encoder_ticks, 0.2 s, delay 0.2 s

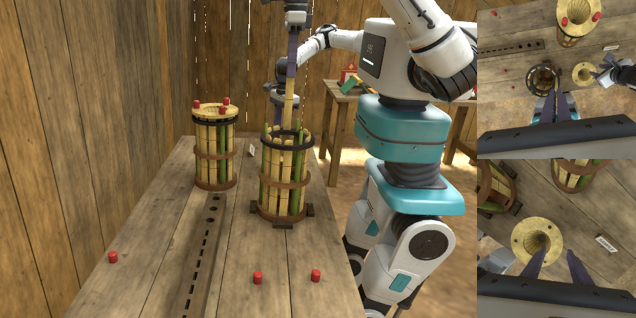R joints 95 69 -113 127 80 -74 28, 345 -290 153, 0 0 -100, 50 -86 0, 54. L joints 138 1 -106 88 140 -81 76, 345 -60 431, -1 0 -100, 0 -100 0, 5. Torso joints 390. Base. Camera 419 957 608, 7 -91 -41, -100 -8 2
3125,2837,763,3489,2956,1204,2367,54,3620,2058,836,3054,3637,1125,2914,5,390,0,0,2048

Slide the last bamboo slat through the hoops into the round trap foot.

3122,2836,761,3488,2952,1208,2368,54,3581,2047,790,3124,3595,1227,2943,0,390,0,0,2048
